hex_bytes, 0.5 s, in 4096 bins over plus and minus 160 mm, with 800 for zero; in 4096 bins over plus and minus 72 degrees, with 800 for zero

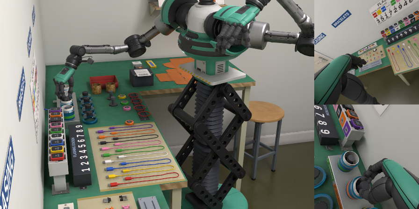R -420 732 1793, 0 100 0, -60 0 -80, 19, tips 15 28 125, 24 61 126, 6 63 126, -10 42 57, -22 42 51. L 247 355 1302, 0 100 0, 88 0 47, 96, tips 15 12 123, 21 -106 124, 4 -106 125, -13 -107 122, -28 -104 102. Base. Camera 1634, 0 39 92, 100 0 0

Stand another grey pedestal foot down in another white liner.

8A76017798007FF8199DA7FF79D8027FB88D7FB80086E8028067E583E7FB7EB83C800800800800800800000800800800800800800800800800800800800800800800800800800
